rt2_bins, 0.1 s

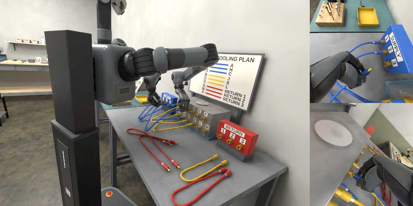R 492 -215 948, 0 11 -99, -43 -90 -9, 9, tips 17 32 123, 25 59 125, 6 56 125, -14 42 56. L 505 -15 930, 39 -55 -74, -15 -83 54, 9, tips 17 -36 123, 25 -62 125, 6 -60 124, -14 -43 56. Base. Camera -394 -630 1279, 77 56 -30, 61 -79 8

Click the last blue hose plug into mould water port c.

0 129 128 128 129 127 128 255 128 128 128 128 128 128 128 128 128 128 128 128 128 128 128 128 128 128 254 128 128 128 128 128 128 128 128 128 128 128 128 128 128 128
